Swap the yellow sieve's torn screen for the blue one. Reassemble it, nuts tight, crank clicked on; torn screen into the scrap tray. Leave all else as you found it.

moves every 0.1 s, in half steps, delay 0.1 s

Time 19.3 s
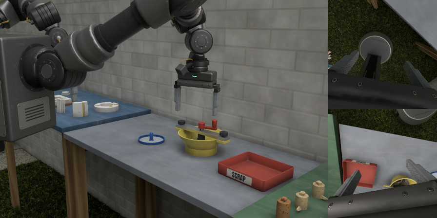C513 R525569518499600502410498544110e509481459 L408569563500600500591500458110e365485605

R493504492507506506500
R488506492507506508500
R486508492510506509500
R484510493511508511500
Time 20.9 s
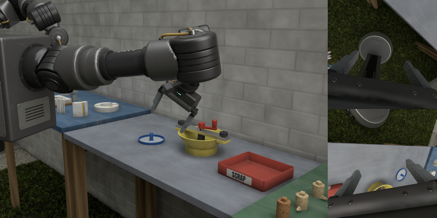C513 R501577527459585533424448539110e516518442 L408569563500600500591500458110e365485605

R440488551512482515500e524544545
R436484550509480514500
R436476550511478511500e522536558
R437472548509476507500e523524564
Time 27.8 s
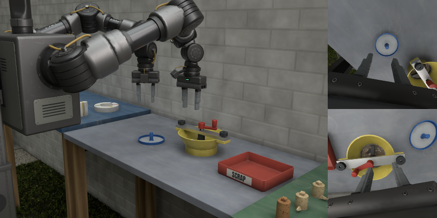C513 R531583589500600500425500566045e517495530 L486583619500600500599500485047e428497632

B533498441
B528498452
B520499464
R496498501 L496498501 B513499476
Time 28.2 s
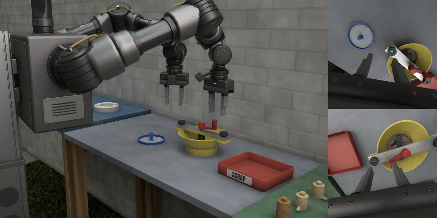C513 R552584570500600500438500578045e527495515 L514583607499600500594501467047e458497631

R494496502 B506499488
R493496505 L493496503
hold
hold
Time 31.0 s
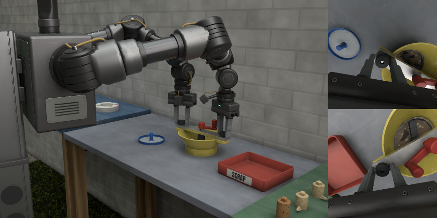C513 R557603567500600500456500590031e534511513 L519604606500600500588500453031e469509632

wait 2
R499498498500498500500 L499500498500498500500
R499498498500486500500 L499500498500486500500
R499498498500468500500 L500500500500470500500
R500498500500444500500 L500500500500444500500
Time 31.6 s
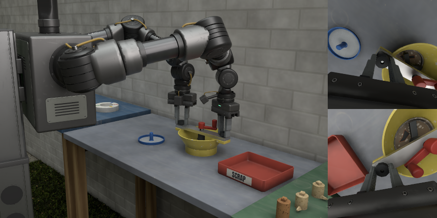C513 R557603567500600500453500589029e534511513 L519604605500600500590500456030e469509632

R500498500500424500500 L500500500500422500500
R500498500500402500500 L500500500500402500500
R499498498500386500500e498494501 L500500500500386500500e500512506
R499498498500380500500e500498500 L500500500500380500500
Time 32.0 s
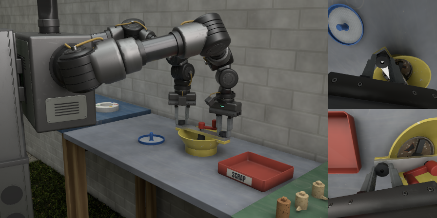C513 R557603567500600500415500553029e533509514 L519604605500600500600500506030e469513633

R499498498500378500500e500500500 L500498500500378500500e501502502
R500498500500380500500e500500500 L498498501500378500500e499494498
R500498500500380500500 L498500501500378500500e499492498
R500498500500378500500e499496503 L498498501500376500500e500500500
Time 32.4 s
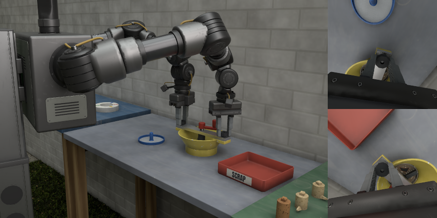C513 R556603567500600500404500471029e533509514 L519603605500600500560500580030e469514634

R500498500500378500500e502504499 L498498501500378500500e500502500
R500498500500378500500e501504497 L499498503500378500500e501502502
R499498498500380500500 L498498501500378500500e500498500
R499498498500380500500e500498500 L498498501500378500500e500500500
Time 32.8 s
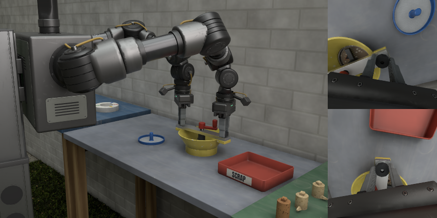C513 R557603567500600500462500408029e533508515 L519603605500600500476500597030e469514634

R499498498500378500500e503504497 L498498501500378500500e500502500
R502498499500378500500e502502499 L501498502498376501500e499498498
R502498499500380500500e500498500 L501498502498378501500e500500500
R500498500500378500500e501500497 L498498501500378500500e497502503
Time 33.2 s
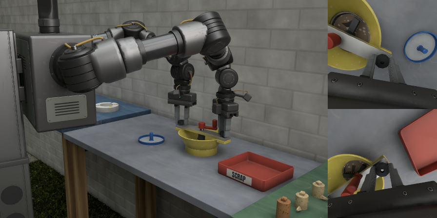C513 R557603567500600500546500411029e533508515 L519603605500600500410500543030e469514634

R500498500500376500500e499500498 L498498501500378500500e499496503
R499498498500380500500e500498500 L498498501498380501500e500496500
R497498499500378500500e501500497 L498498501500378500500e499500503
R498498501500380500500e499500498 L498498501500378500500e499500503
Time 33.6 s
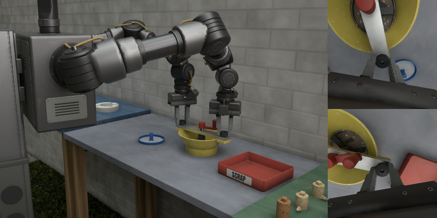C513 R557603567500600500598500478029e533508515 L520603605500600500409500458030e469513634

R500498500500380500500e498498501 L498498501498378501500e501500502
R500498500500378500500e500498500 L498498501500378500500e498498501
R498498501500378500500 L497498499500378500500
R497498499500378500500 L499498498500376500500e498504505
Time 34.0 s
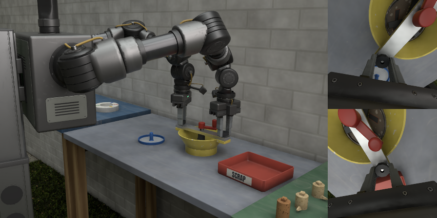C513 R557603567500600500580500560029e533508515 L519603605500600500473500404030e469513634

R497498499500386500500 L500498500500386500500
R497498499500426500500 L500498500500428500500
L499500498500470500500
R500498500
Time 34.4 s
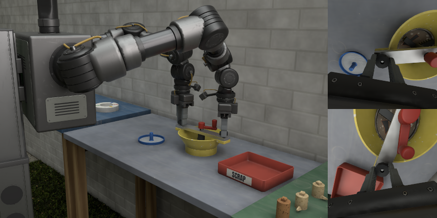C513 R557603567500600500517500598029e531504516 L519603606500600500546500411030e469516634

R500498500500500500500
hold
R500498500500500500510 L500498500500500500510
hold
hold
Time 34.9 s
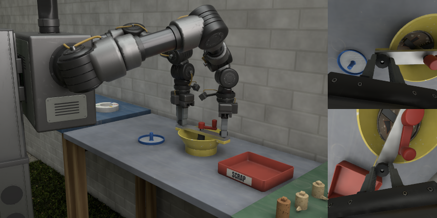C513 R557603567500600500515500599029e531504516 L519603605500600500549500413030e469516634

hold
hold
hold
R498500501500508500500 L497500499500508500500
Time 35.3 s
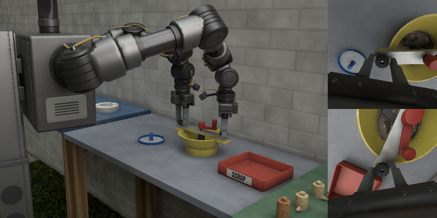C513 R557603567500600500515500599039e531504516 L519603605500600500549500413040e469516634

R500500500500548500500 L499500498500550500500e497486499
R500500500500592500500 L500500500499592498500
R499500498500616500500 L500500500500616500500e496466491
R499500498500620500500 L500500500500620500500
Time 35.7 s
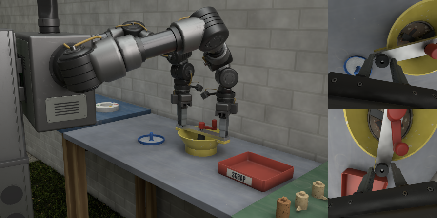C513 R557603567500600500547500588039e532506515 L519603605500600500517500401040e469514634

R500500500500620500500 L500498500500620500500
R500500500500620500500 L500500500500618500500
R500500500500620500500 L498500501500620500500e499468481
R500500500500620500500e505518496 L500500500500622500500
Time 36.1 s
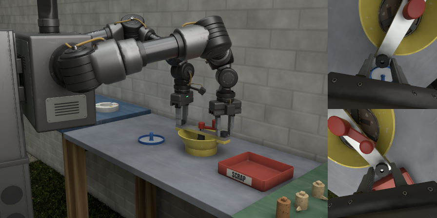C513 R557603567500600500598500522039e534512513 L519603605500600500436500423040e469508631

R500500500500620500500 L500498500500620500500e499482487
R500500500500620500500e500502500 L500500500500620500500e499496498
R500500500500620500500 L500500500499620498500e500498500
R498500501500622500500e499496503 L498500501499622498500e500498500
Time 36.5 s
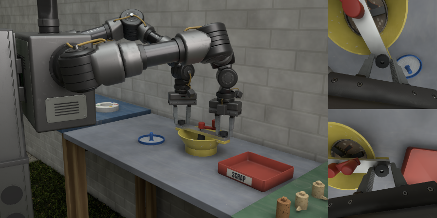C513 R557603566500600500580500440039e535515512 L519603605500600500400500499040e469504629

R497500499500620500500e497494503 L498498501500620500500e499500503
R500498500500622500500 L500498500502622499500e502504499
R500498500500622500500e500502504 L500500500502620499500
R500500500500622500500e499494503 L500500500500622500500e499498498
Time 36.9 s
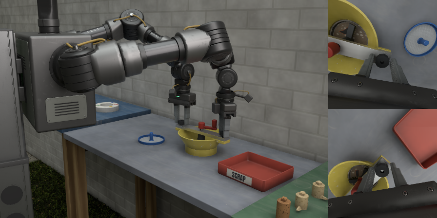C513 R556603567500600500505500400039e535515512 L519603605500600500435500576040e468504629

R498500501500618500500e499498503 L500500500500620500500e500504504
R498498501500620500500e500500500 L498500501500620500500e500506506
R500500500500622500500e500502500 L500500500500620500500e500498500
R501500497500620500500e500500500 L500500500500620500500e499498498
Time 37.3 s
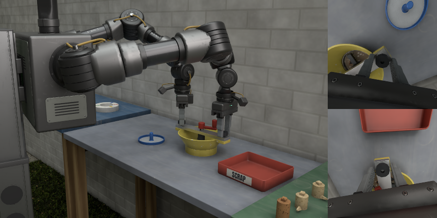C513 R556603567500600500427500432039e535514513 L519603606500600500516500599040e469503628

R499500498500620500500e498498501 L500500500500622500500e500500500
R500498500500620500500e500502500 L500500500500620500500e499502503
R499498503500620500500e500500500 L500498500500620500500e500498500
R500500500501622502500e500502500 L500500500500620500500e500498500
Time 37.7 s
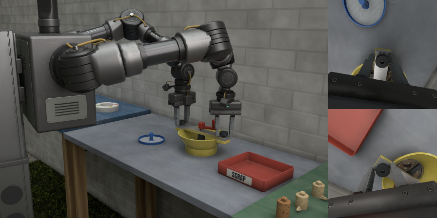C513 R557603567500600500401500512039e535514513 L519603605500600500586500551040e468503628

R500500500500620500500e500500500 L499500498500622500500e500500500
R499500498500612500500 L499500498500612500500
R498500501500572500500 L500498500500572500500
hold
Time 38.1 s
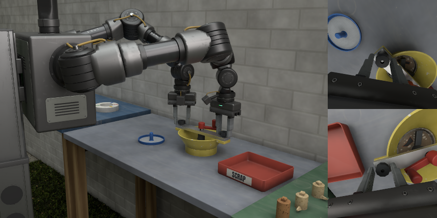C513 R557603567500600500443500582039e535515512 L519603605500600500595500469040e468503628

R500500500500504500500 L498500501500504500500
hold
R500500500500500500483 L500500500500500500482
hold
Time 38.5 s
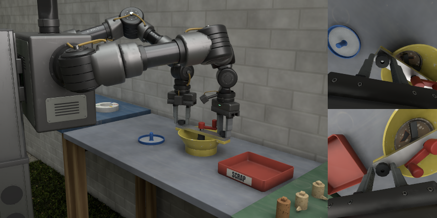C513 R557603567500600500454500589039e535516512 L519603605500600500591500458040e468502627

hold
hold
hold
hold
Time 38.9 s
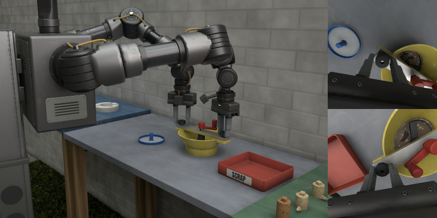C513 R557603567500600500454500589029e535516512 L519603605500600500590500457034e468502627

R500500500500500500490
hold
R500500500500492500500 L500500500500492500500
R500500500500452500500e496484501 L500500500500452500500
R500500500500408500500 L500500500500408500500
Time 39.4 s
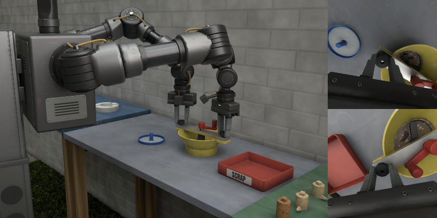C513 R557603567500600500453500588029e535516512 L519603605500600500591500459030e468502627

R499500498500384500500 L500500500500384500500
R499500498500380500500 L500500500500380500500
R499500498500378500500e490468508 L500500500500378500500
R499500498500380500500 L500500500500378500500
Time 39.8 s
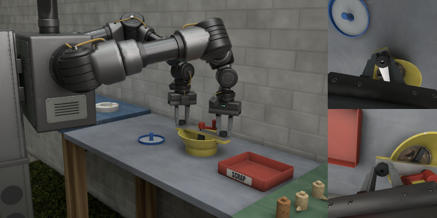C513 R556603567500600500406500533029e534512513 L519603605500600500595500532030e469507630

R501500497500378500500e495486504 L498500501500378500500
R502500499500378500500e500502500 L498500501500378500500e501522513
R502500499500378500500e502502499 L501500502500378500500e498514507
R501500497500378500500e500498500 L501500502500378500500e499502503
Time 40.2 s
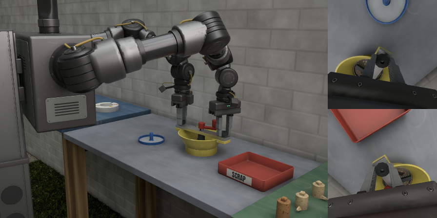C513 R556603567500600500414500449029e533508515 L519603605500600500537500593030e469513633

R501500497500380500500e499500498 L499500503500380500500e499498503
R502500499500380500500e501502497 L498500501500380500500e498500505
R502500499500380500500e500500500 L498500501500380500500e498500505
R502500499500378500500e500500500 L498500501500380500500e499498503
